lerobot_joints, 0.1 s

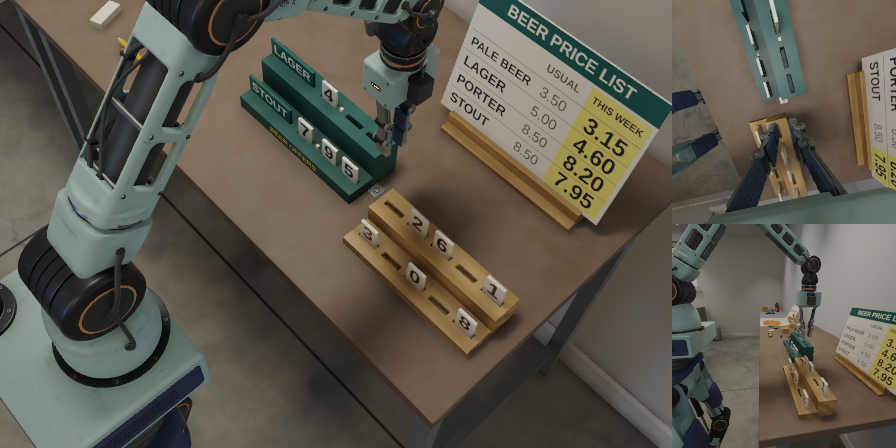R joints 1 31 2 96 -1 52 -89, 542 4 174, -1 0 -100, 100 -1 -1, 20. Torso joints 438. Base. Camera -56 -502 1145, 37 39 -84, 74 -67 1
{"j1.pos": 1.0, "j2.pos": 31.5, "j3.pos": 1.8, "j4.pos": 96.4, "j5.pos": -0.9, "j6.pos": 52.5, "j7.pos": -88.5, "grip.pos": 14, "t1.pos": 437.8, "forward.pos": 0.0, "left.pos": 0.0, "turn_left.pos": 0.0}

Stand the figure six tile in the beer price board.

{"j1.pos": 6.4, "j2.pos": 31.1, "j3.pos": 1.4, "j4.pos": 98.1, "j5.pos": -1.1, "j6.pos": 51.3, "j7.pos": -94.2, "grip.pos": 14, "t1.pos": 437.8, "forward.pos": 0.0, "left.pos": 0.0, "turn_left.pos": 0.0}
